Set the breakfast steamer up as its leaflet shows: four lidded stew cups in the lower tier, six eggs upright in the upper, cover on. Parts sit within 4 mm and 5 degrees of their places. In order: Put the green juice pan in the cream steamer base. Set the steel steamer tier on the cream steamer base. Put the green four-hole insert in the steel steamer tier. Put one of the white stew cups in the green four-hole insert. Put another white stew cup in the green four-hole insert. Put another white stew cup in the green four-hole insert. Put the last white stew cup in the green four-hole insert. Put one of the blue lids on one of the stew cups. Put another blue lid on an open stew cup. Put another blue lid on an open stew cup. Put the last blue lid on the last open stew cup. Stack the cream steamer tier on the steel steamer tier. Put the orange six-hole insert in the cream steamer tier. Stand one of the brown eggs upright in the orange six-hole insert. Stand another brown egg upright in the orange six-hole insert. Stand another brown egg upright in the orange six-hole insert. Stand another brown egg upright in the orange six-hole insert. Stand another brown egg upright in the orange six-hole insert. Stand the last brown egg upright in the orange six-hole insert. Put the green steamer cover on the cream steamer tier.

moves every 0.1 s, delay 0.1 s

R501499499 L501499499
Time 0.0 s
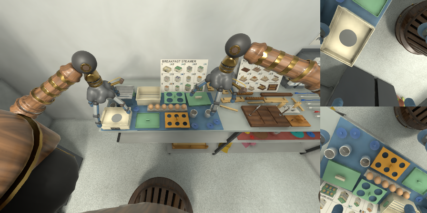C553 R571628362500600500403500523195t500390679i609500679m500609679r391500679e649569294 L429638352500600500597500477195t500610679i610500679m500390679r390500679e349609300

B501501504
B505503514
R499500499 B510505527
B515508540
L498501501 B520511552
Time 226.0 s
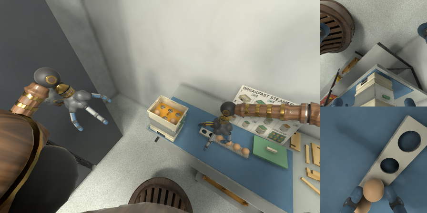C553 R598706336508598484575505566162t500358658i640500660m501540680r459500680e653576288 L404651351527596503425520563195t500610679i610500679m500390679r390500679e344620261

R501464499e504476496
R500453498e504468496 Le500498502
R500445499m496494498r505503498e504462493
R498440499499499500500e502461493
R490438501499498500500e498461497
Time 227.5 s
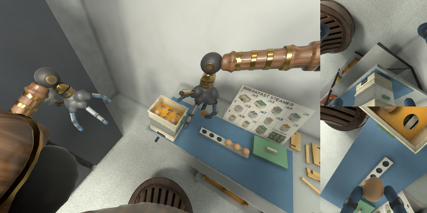C553 R551640345506599485566508575161t500358658i640500660m501540680r459499680e635538305 L404651351527596502425520563195t500610679i610500679m500390679r390500679e344620261

R439493510500497502500e454504535
R440495509500497502500
R441496509500497501500
R446499508501497501500e454510526
R452503507501498502500e459507520
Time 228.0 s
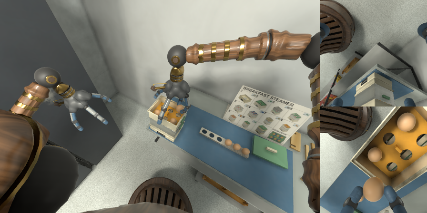C553 R517637351505599484561509578161t500358658i640500660m501540680r459499680e610541324 L405651351527596502425520563195t500610679i610500679m500390679r390500679e344620260

R463508505501499502500
R473512503501499501500
R484514501501499501500
R493514500
R499508500
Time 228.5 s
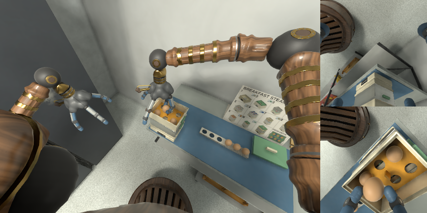C553 R501643354505599484559510580161t500358658i640500660m501540680r459499680e594546332 L405651351527596502425520563195t500610679i610500679m500390679r390500679e344620260

hold
R501499498
hold
hold
hold
hold
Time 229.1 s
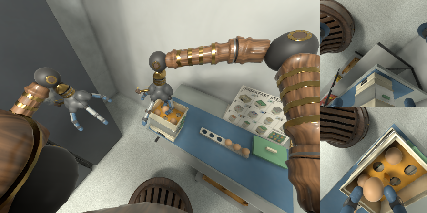C553 R501645354504599485559510580161t500358658i640500660m501540680r459499680e594548332 L405651351527596503425520563195t500610679i610500679m500390679r390500679e344620260

R502499498
hold
hold
hold
R501505499500501502500
R501512499501502504500
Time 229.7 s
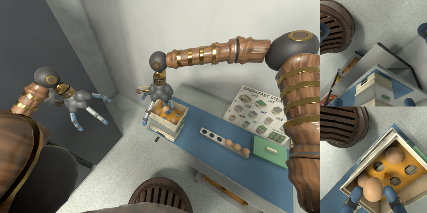C553 R501645354504599485559510580161t500358658i640500660m501540680r459499680e594548332 L405651351527596503425520563195t500610679i610500679m500390679r390500679e344620260

R502518499502503503500e505510500
R502521499501502502500e501510501
R501522499
R500522499
R501519498
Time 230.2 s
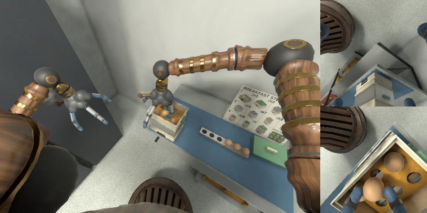C553 R501656354499599486561512578161t500358658i640500660m501540680r459499680e596554332 L405650351527596503425520563195t500610679i610500679m500390679r390500679e344620260

R501517498
R501513498
R501510498
R501508499
R501505499e497500501
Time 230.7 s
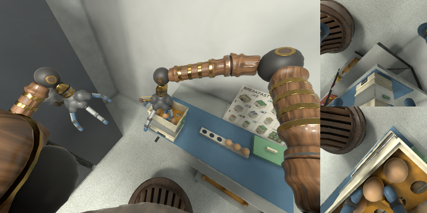C553 R501664354499599486561512578161t500358658i640500660m501540680r459499680e595560333 L405650351527596503425520563195t500610679i610500679m500390679r390500679e344620260

R501502498e497499501
hold
hold
Rm500503500r497500500
Rr497500499
Rm500503499
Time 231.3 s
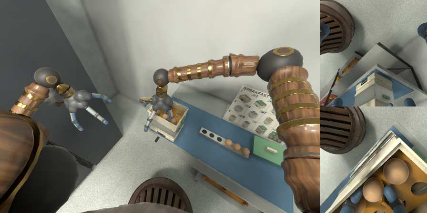C553 R501665354499599486561511578162t500358658i640500660m502540679r458499679e595560333 L405651351527596503425520563195t500610679i610500679m500390679r390500679e344620260

Rm499503500r497501500
R501499499m500504500r497500501
Rm500504501
Rm499504500r498500500
hold
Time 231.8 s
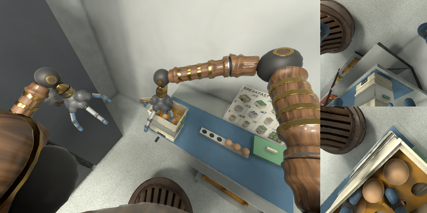C553 R501666354499599486561511578167t500358658i640500660m501545679r454499679e595560333 L405651351527596503425520563195t500610679i610500679m500390679r390500679e344620260

hold
hold
R501487498r499501500
R502473498501499500500
R509462497501495500500e508477495
R519457494501490500500e516473491
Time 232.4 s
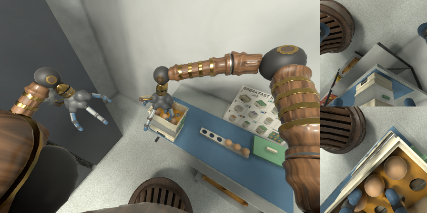C553 R502658354499599487560511579169t500358658i640500660m500547679r453500679e598554332 L405651350527596502425520563195t500610679i610500679m500390679r390500679e344620260

R534461489501486500500e529476485
R548470486500484500500e540480479
R558481483500482500500e547486474
R561490483501481500500e548491471
R561497482501480500500e547495468
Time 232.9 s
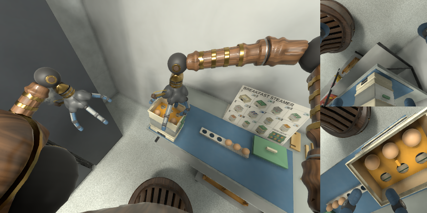C553 R521642349502599490537509592169t500358658i640500660m500547679r453500679e615544322 L405650351527596503425520563195t500610679i610500679m500390679r390500679e344620260

R561500482500479500500e546497465
R561502482500478500500e544498462
R561504482501478500500e543498458
R561507482501477501500e542502454
R561508482501477501500e540504451
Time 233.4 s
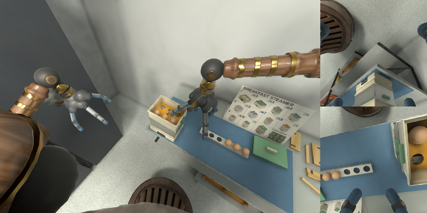C553 R557643338504600494493506600169t500358658i640500660m500547679r453500679e646542294 L404651351527596503425520563195t500610679i610500679m500390679r390500679e344620260

R561511482501477500500e536505450
R560514483500477500500e531504450
R558519483500477501500e527508450
R556522484501478501500e524510450
R554527484501479501500e519512455
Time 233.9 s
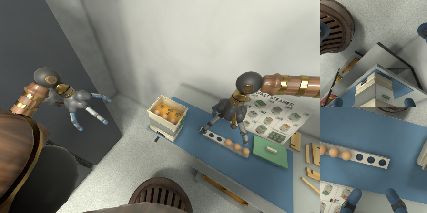C553 R586649330503600497453504588169t500358658i640500660m500547679r453500679e660544271 L404650351527596503425520563195t500610679i610500679m500390679r390500679e344620261

R551533485500479501500e515516462
R546539487500480501500e511520470
R539545488500481501500e510523475
R531549490501483500500e506528485
R522550493501485500500e503529495
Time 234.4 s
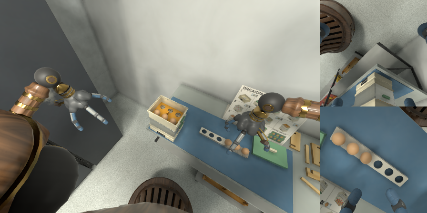C553 R612670323501600498422502563169t500358658i640500660m500547679r453500679e669554250 L404651351527596503425520563195t500610679i610500679m500390679r390500679e343620261

R513545496500488500500e501526503
R507537497500491500500e500522505
R503529498501494500500
R501521499501496499500
R500510499
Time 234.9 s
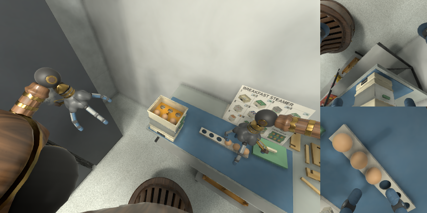C553 R620692321500600498411500545169t500358658i640500660m500547679r453500679e670567248 L404651351527596503425520563195t500610679i610500679m500390679r390500679e343620261

hold
R500499499500500500500
R500499499
hold
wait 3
R499500500
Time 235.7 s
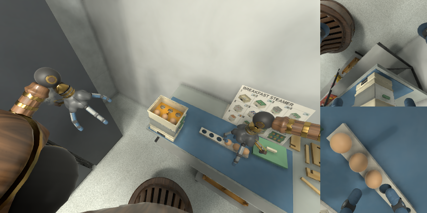C553 R620695321501600498410501543169t500358658i640500660m500547679r453500679e669569249 L404650351527596503425520563195t500610679i610500679m500390679r390500679e343620261

hold
hold
hold
R500508498
R501516498
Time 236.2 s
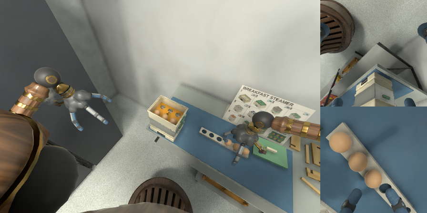C553 R620695321501600498410501543169t500358658i640500660m500547679r453500679e669570250 L404650351527596503425520563195t500610679i610500679m500390679r390500679e343620261

R500519499
R500517499
R500513499
R500509499
hold
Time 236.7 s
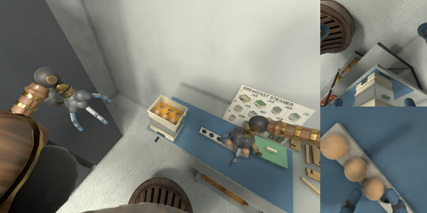C553 R620705321500600498410501543169t500358658i640500660m500547679r453500679e669577250 L404650351527596503425520563195t500610679i610500679m500390679r390500679e343620261

hold
hold
Rm500497501r503500501
hold
hold
Rm500496500r504500500
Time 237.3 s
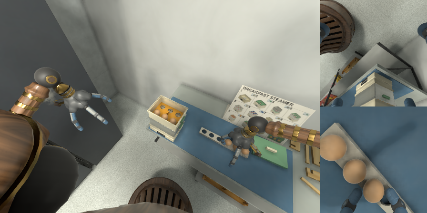C553 R620705321501600498410501543167t500358658i640500660m500545680r454500680e669577251 L404650351527596503425520563195t500610679i610500679m500390679r390500679e343620261

Rm500495499r505500499
Rm500495499
Rm500495499r505500499
Rm499495499
R500500499m499495499r505500499
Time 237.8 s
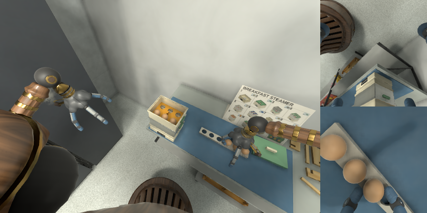C553 R620705321501600498410501543163t500358658i640500660m501541680r458500680e669577251 L404650351527596503425520563195t500610679i610500679m500390679r390500679e343620261

Rm498494498r505501499
Rm497494498r505502499
Rm496494498r505503499
R500498499r506504498
R500490499e500491503
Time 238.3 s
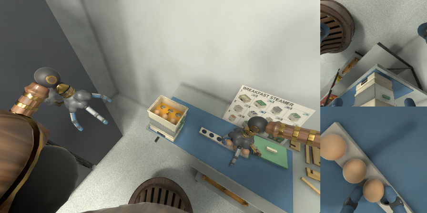C553 R620705321501600498410501543161t500358658i640500660m501539679r460499680e669577250 L404651351527596503425520563195t500610679i610500679m500390679r390500679e344620261

R500479499m496494498e501483501
R498467499500496500500e502473499
R497458500500491500500
R494449502499488500500r507505498
R490444504499485500500
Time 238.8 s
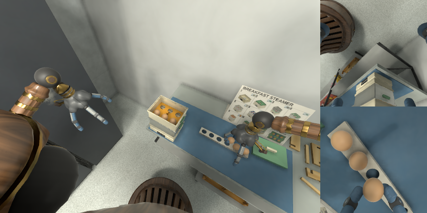C553 R619692321501600499407501537160t500358658i640500660m501539679r460499680e669566250 L404651351527596503425520563195t500610679i610500679m500390679r390500679e343620261

R484443507499483500500e493458511
R478445510499482500500e490460517
R472449514499480500500e488466522
R466453516498479500500e486472528
R461458518498478499500e484478534
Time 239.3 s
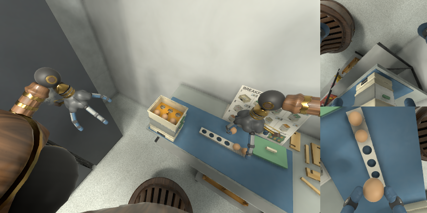C553 R609662326503600498400503505161t500358658i640500660m501539679r460500680e666544256 L404651351527596503425520563195t500610679i610500679m500390679r390500679e344620261

R457463520499478499500e482483538
R453470522499478500500e479487542
R451475523499477500500e476492545
R450479523499477500500e473496547
R448483524500479500500e470499548
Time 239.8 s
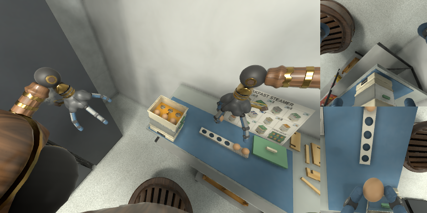C553 R586643338506600497407504463161t500358658i640500660m501539679r460500680e655534277 L404650351527596502425520563195t500610679i610500679m500390679r390500679e344620261

R448487525500479499500e468503548
R448490525500480499500e465506547
R448493524501481500500e463504543
R449496523501482500500e462506540
R454498521501485500500e464508535
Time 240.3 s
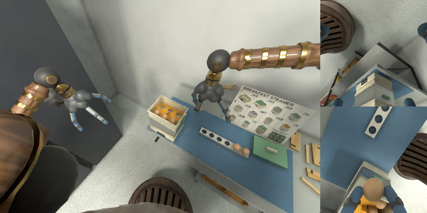C553 R557637353508600499429505430161t500358658i640500660m501539679r460500680e637535302 L404651351527596502425520563195t500610679i610500679m500390679r390500679e344620260

R461501518501488500500e467510530
R471507513501491500500e474511523
R479513509501493500500e480513518
R489515505501495501500e489512511
R496514501501497501500
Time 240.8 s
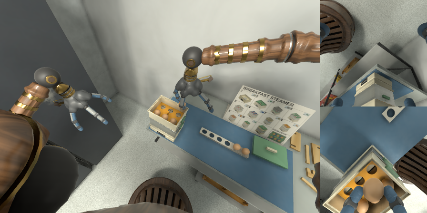C553 R536641363509600501447506415161t500358658i640500661m501539679r460500680e620541318 L405651351527596502425520563195t500610679i610500679m500390679r390500679e344620260

R500508499
hold
hold
hold
hold
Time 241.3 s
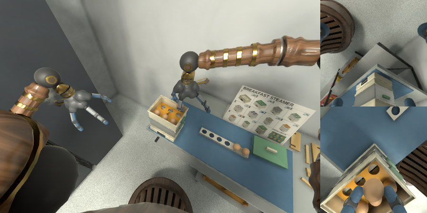C553 R536644363509600502448506415161t500358658i640500660m501539679r460500680e620542319 L405651351527596503425520563195t500610679i610500679m500390679r390500679e344620260

hold
hold
R502499498
hold
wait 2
R500506498501498499500
